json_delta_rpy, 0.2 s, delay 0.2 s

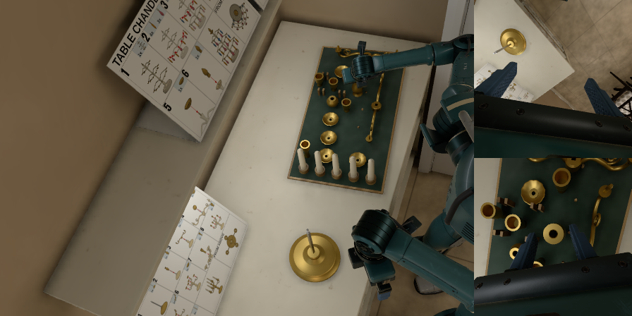R 173 -647 101, -5 -46 -89, -99 12 0, 52. L 398 122 520, 0 0 -100, 0 100 0, 110. Base. Camera 525 443 1626, 7 -52 -85, -95 22 -21

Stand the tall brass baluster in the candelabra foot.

{"right": {"position": {"x": -0.1, "y": -2.0, "z": -2.9}}}
